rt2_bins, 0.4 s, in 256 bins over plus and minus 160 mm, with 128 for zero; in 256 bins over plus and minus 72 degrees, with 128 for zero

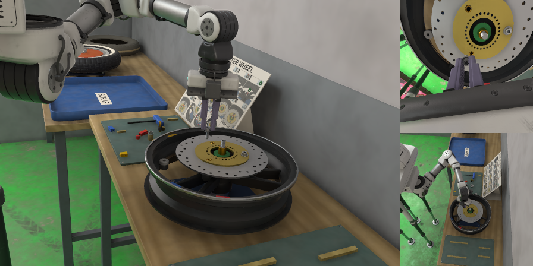R 611 -56 205, -1 0 -100, 93 -37 -1, 10. Base. Camera 249 -801 541, 38 83 -40, 92 -38 8

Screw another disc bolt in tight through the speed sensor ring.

0 129 116 106 129 127 139 255 128 128 128
